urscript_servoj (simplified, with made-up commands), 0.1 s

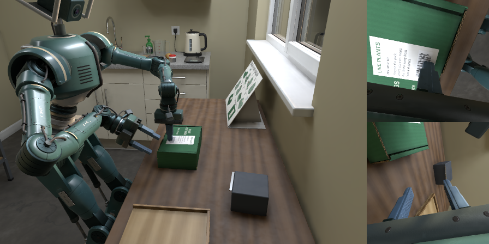R joints 45 56 -86 143 -13 -87 -1, 399 -181 144, 87 -1 -49, 49 0 87, 59. L joints 75 11 -90 87 75 -87 -15, 433 -16 87, 0 1 -100, -100 3 0, 0. Torso joints 422. Base. Camera 619 -1022 618, -11 90 -41, 99 12 -2
right: servoj([0.7773, 0.9833, -1.5028, 2.4945, -0.2198, -1.5181, -0.0183])
right: rq_move(117)
left: servoj([1.3118, 0.1892, -1.5736, 1.5262, 1.3135, -1.5226, -0.2573])
left: rq_move(255)
set_torso([0.422])
set_base([0.000, 0.000, 0.0000])

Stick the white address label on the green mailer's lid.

right: servoj([0.7775, 0.9869, -1.5018, 2.4913, -0.2172, -1.5114, -0.0171])
left: servoj([1.3033, 0.1853, -1.5807, 1.5144, 1.3098, -1.5162, -0.2627])
set_torso([0.421])
set_base([0.000, 0.000, -0.0005])
